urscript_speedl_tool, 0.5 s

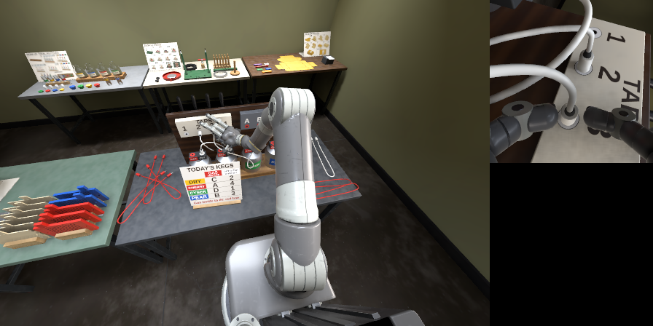R -182 612 728, -86 15 49, -23 -97 -10, 24, tips 0 -25 158, 30 100 174, 0 22 160, -30 102 173. Base. Camera 1669, 0 77 64, 100 0 0

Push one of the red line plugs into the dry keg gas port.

speedl(in_tool([0.011, 0.027, -0.072, 0.00, 0.00, 0.00]), a=5)
rq_move(206)
set_thumb([0.000, 0.000, 0.000])
set_index([0.000, 0.030, -0.021])
set_middle([0.000, 0.000, 0.000])
set_ring([0.000, 0.021, -0.016])
set_base([0.000, 0.000, 0.000])
